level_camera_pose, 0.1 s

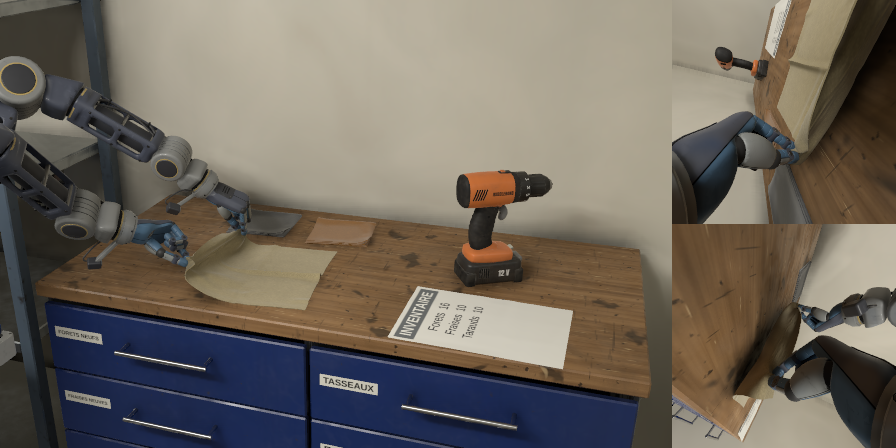R -292 630 1366, 77 56 -32, 41 -5 91, 0, tips 13 33 103, 14 44 104, 6 38 53, -8 36 47. L -208 648 1564, 17 92 34, -97 9 25, 0, tips 11 -35 105, 16 -45 106, 5 -38 53, -8 -36 47. Camera 1726, 0 38 93, 100 0 0
R427657591577556468541495591000t500500500i500500500m500500500r500500500 L448662641517592534403509525000t500500500i500500500m500500500r500500500

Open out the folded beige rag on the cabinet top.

R422662593576557468540499592000t501507497i502493497 L444668642512593536403503524000t502486495i500515494r500500501
